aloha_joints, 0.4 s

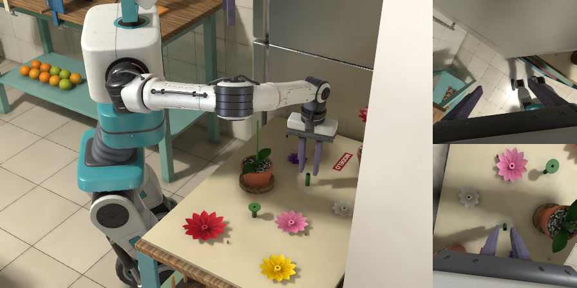R joints 105 39 -119 83 -76 72 -21, 532 -255 891, 0 0 -100, -87 50 0, 30. L joints 146 55 -117 105 124 -103 46, 378 287 1155, 0 0 -100, 0 -100 0, 128. Torso joints 358. Base. Camera 145 -1532 1890, 8 82 -57, 99 -12 -3
[2.545, 0.962, -2.037, 1.829, 2.169, -1.793, 0.806, 1.00, 1.825, 0.672, -2.079, 1.444, -1.319, 1.263, -0.370, 0.24, 0.358, 0.000, 0.000, 0.000]

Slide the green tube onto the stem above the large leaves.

[2.546, 0.962, -2.037, 1.829, 2.169, -1.793, 0.806, 1.00, 1.776, 0.666, -2.089, 1.438, -1.346, 1.217, -0.362, 0.24, 0.358, 0.000, 0.000, 0.000]
